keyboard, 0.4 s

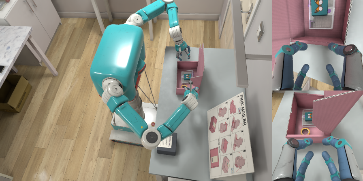R 198 1227 722, 20 66 72, 68 44 -59, 32, tips 0 -23 123, 23 0 123, 0 23 123, -23 0 123. L 191 1251 1034, 31 93 -19, -76 12 -63, 63, tips 0 39 123, 38 0 123, 0 -38 123, -37 0 123. Base. Camera 2160, -11 85 52, 99 12 0

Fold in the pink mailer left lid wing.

R> a32 f10 w10 k15 e2 l2 z2 L> d24 r9 w41 k15 e3 j6 z3
